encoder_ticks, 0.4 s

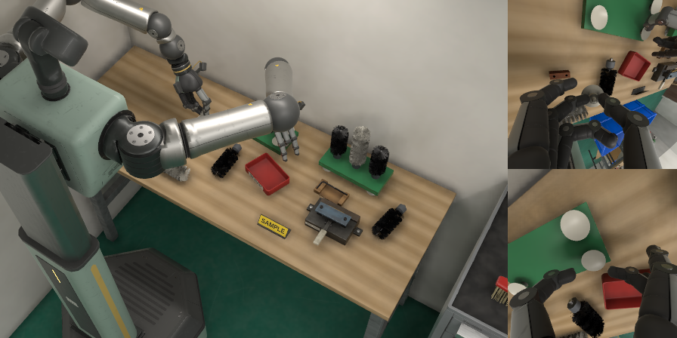R joints 90 40 -114 81 -66 5 -114, 572 -296 54, -2 2 -100, -41 -91 -1, 44, tips 0 -32 130, 23 84 142, 0 29 131, -23 84 142. L joints 94 19 -109 99 -46 12 -99, 474 -75 147, -11 -45 -88, 1 -89 46, 11, tips 0 18 146, 23 -31 146, 0 -11 142, -23 22 97. Torso joints 781. Base. Camera -535 -988 1696, 48 34 -81, 55 -83 -3
3066,2506,748,2972,1302,2101,753,44,0,-32,130,23,84,142,0,29,131,-23,84,142,3119,2267,809,3178,1522,2184,925,11,0,18,146,23,-31,146,0,-11,142,-23,22,97,781,0,0,2048

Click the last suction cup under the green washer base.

3053,2560,832,2923,1273,2312,808,55,0,-38,134,23,101,131,0,36,135,-23,101,131,3007,2289,918,3001,1492,2399,1204,0,0,12,145,23,-31,146,0,-5,140,-23,22,98,781,0,0,2048
